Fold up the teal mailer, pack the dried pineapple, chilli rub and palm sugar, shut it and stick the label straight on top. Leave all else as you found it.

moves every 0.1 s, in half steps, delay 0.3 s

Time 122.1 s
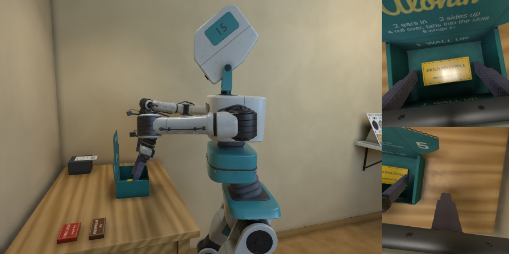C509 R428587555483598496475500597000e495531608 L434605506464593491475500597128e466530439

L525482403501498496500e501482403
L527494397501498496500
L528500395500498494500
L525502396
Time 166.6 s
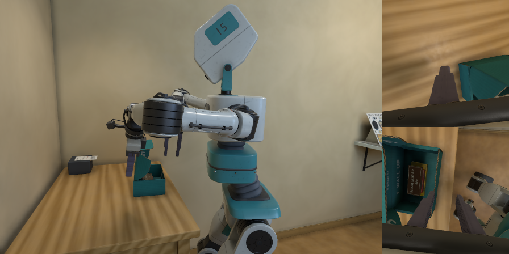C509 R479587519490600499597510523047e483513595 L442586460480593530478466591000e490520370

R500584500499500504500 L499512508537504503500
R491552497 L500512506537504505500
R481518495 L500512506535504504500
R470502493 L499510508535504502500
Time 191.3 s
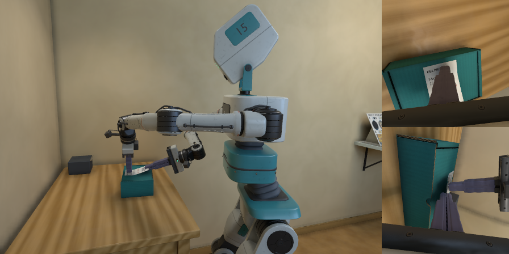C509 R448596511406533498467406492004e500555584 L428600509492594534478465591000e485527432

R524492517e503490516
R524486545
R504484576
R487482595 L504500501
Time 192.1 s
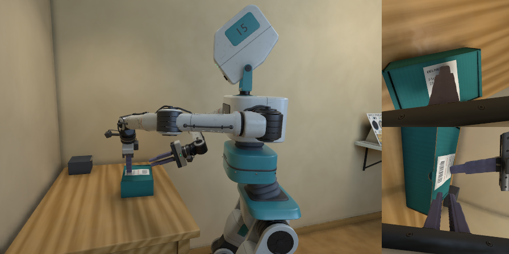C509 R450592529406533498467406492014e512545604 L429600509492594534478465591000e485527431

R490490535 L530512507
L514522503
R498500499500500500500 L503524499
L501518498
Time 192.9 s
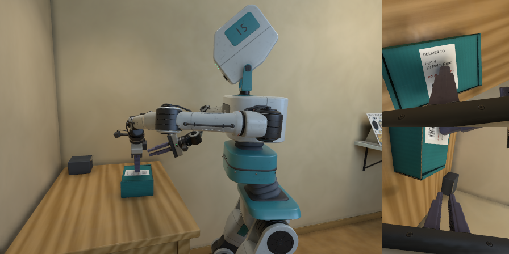C509 R445587547406533498467406492014e526536615 L438600511492594534478465591000e485525427

L541478511
L542494509
L528512506
L514524503
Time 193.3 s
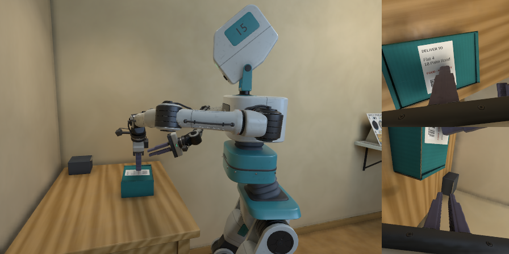C509 R445587547406533498467406492014e526536615 L443597513492594534478465591000e485521425

L506528502
L502520501
L500510500
L500494500
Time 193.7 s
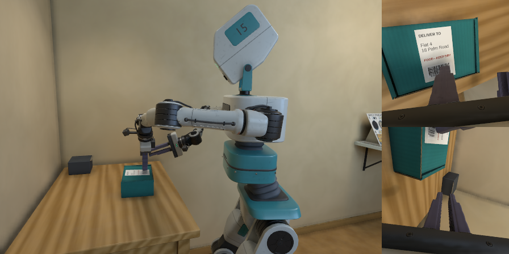C509 R444587547406533498467406492014e526536615 L447600514492594534478465591000e485523425

L500468500
L500458500e501472503
L500476500
L500494500
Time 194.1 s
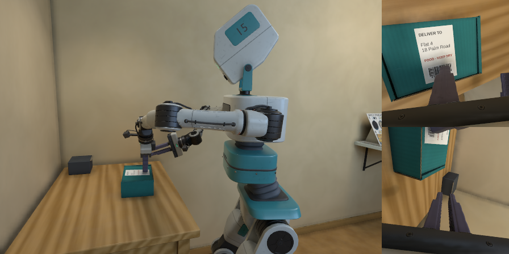C509 R444587547406533498467406492014e526536615 L447599514492594533478466591000e485522424

R500500500
hold
hold
hold
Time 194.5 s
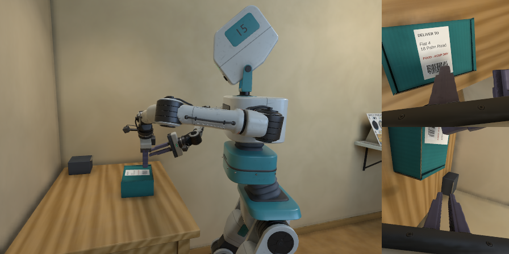C509 R444587547406533498467406492014e526536615 L447595514492594534478465591000e485519424

R500502500
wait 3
R502500501500500500540 L507474475500502500540
R502500501500500500540 L517452449500502500540
R501500498500500500540 L523454425500500500540
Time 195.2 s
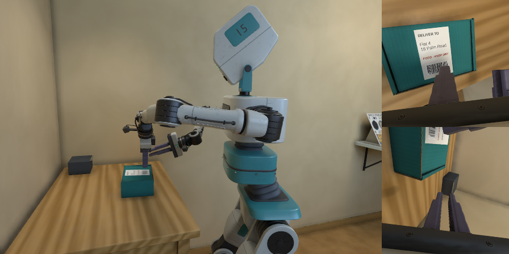C509 R445587547406533498467406492014e526537615 L447595514492594534478465591000e485519424

R501500498500500500540 L526470416500500500540
R500500500500500500540 L526476412498500499540e525478413
R500500500500500500531 L527478410499500497540e531478415
L528478410499500497536
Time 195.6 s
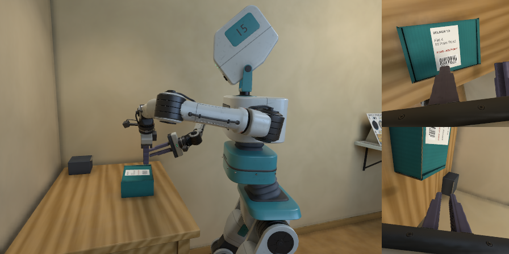C509 R445587547406533498467406492039e526537615 L451586499491594534479465591013e488514408

L528480410
L528478410
L526478418
L517488449
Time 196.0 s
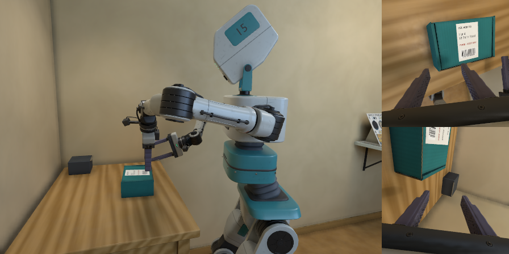C509 R445587547406533498467406492070e526536615 L457581480492594534478465591070e496510390

hold
hold
hold
hold
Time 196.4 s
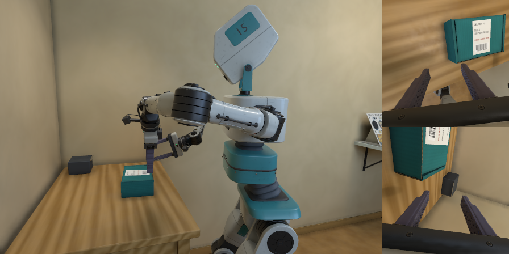C509 R445587547406533498467406492070e526536615 L461578468492594534478465591070e502511380

hold
hold
hold
hold
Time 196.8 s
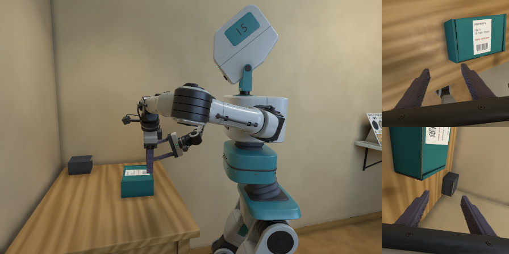C509 R445587547406533498467406492070e526536615 L461578468492594533478466591070e502511380

hold
hold
hold
hold
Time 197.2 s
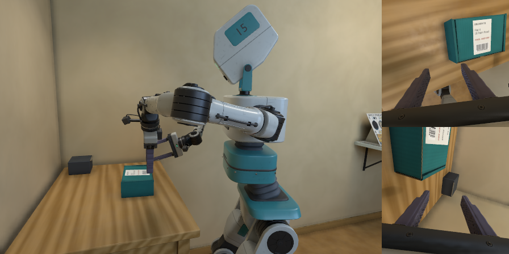C509 R445587547406533498467406492070e526536615 L461578468492594533478466591070e502511380

hold
hold
hold
hold
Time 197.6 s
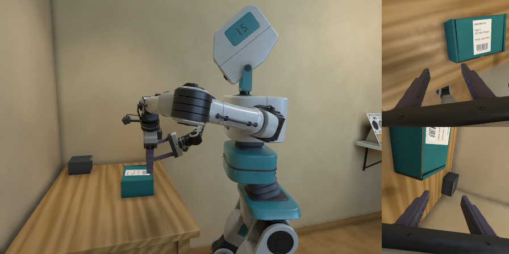C509 R445587547406533498467406492070e526536615 L461578468492594533478466591070e502511380

done
